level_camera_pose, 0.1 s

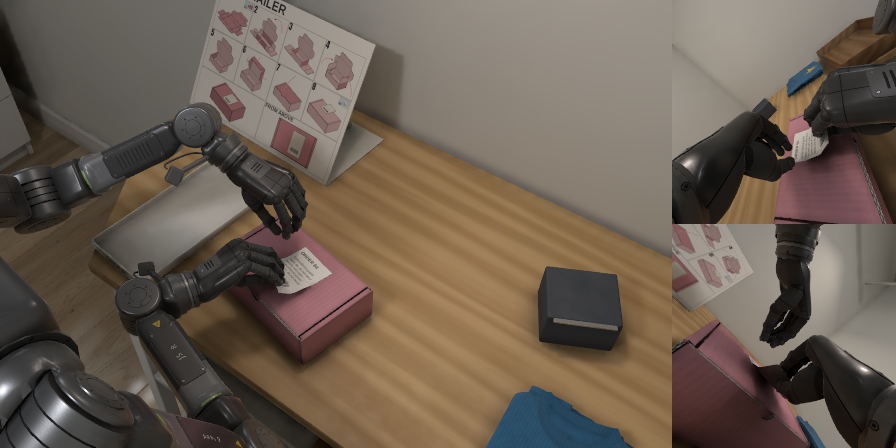R -114 940 753, 77 61 20, 46 -74 49, 0, tips 15 38 124, 21 53 125, 4 52 125, -12 47 122, -28 49 109. L -102 913 824, 27 95 -15, -82 31 48, 8, tips 15 -36 125, 21 -58 126, 4 -58 125, -12 -59 121, -27 -61 109. Base. Camera 1047, -1 74 68, 100 1 0
R471735438577561520546426549000t500500500i500500500m500500500r500500500l500500500 L475728456527595485418531548008t500500500i500500500m500500500r500500500l500500500 B500500500

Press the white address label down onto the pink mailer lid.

R471736438577560520546425549000 L482732450526595484418531549008
